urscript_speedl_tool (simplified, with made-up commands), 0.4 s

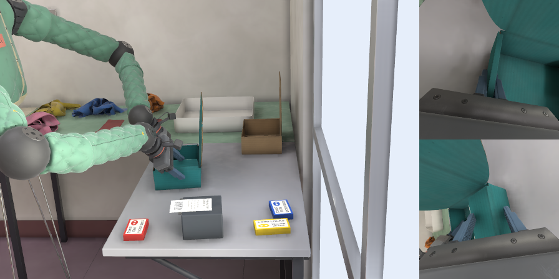R -131 664 1686, 49 70 52, 3 58 -82, 63. L -147 710 1898, 62 79 3, 4 0 -100, 9. Base. Camera 736, -2 32 95, 100 5 0

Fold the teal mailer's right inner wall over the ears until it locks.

right: speedl(in_tool([-0.010, 0.000, 0.005, -0.20, 0.08, -0.14]), a=5)
right: rq_move(125)
left: speedl(in_tool([0.000, 0.001, -0.001, 0.00, 0.00, 0.00]), a=5)
left: rq_move(236)
set_base([0.000, 0.000, 0.000])
